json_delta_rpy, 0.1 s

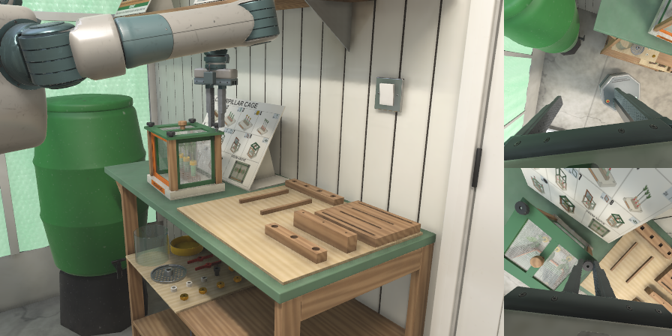R 640 -206 224, -1 0 -100, 8 -100 0, 24. L 397 420 338, 0 0 -100, 0 -100 0, 128. Base. Camera -484 -1012 456, 83 50 -26, 52 -86 0

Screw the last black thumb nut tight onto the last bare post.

{"right": {"position": {"x": -0.1, "y": -0.1, "z": -1.8}, "grip": 0.00}}
